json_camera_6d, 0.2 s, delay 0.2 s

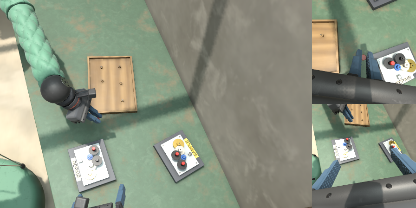R -147 242 780, 4 -36 93, 95 -27 -15, 110. L -214 52 1071, 49 47 74, -17 88 -45, 11. Camera 1143, 15 -43 -89
{"right": {"position": [-0.147, 0.242, 0.780], "rotation": [-0.306, -0.892, -0.332, 0.951, -0.271, -0.149], "gripper": 0.110}, "left": {"position": [-0.214, 0.052, 1.071], "rotation": [0.858, -0.096, -0.504, -0.165, 0.879, -0.448], "gripper": 0.011}}

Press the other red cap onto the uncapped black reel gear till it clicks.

{"right": {"position": [-0.146, 0.242, 0.780], "rotation": [-0.306, -0.892, -0.333, 0.951, -0.271, -0.149], "gripper": 0.110}, "left": {"position": [-0.211, 0.124, 1.043], "rotation": [0.793, 0.090, -0.603, -0.428, 0.786, -0.446], "gripper": 0.000}}
